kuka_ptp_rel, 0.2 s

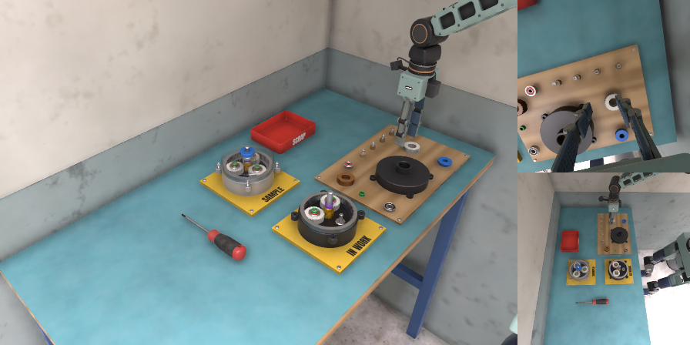R joints 47 51 25 82 -24 53 -15, 526 -300 926, 0 1 -100, 0 -100 -1, 54. Torso joints 418. Base. Camera 83 720 1583, 56 -57 -60, -72 -70 -1

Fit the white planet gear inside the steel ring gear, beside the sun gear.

PTP_REL {A1 0.99, A2 0.95, A3 -0.29, A4 -1.12, A5 -0.02, A6 0.08, A7 -1.53}
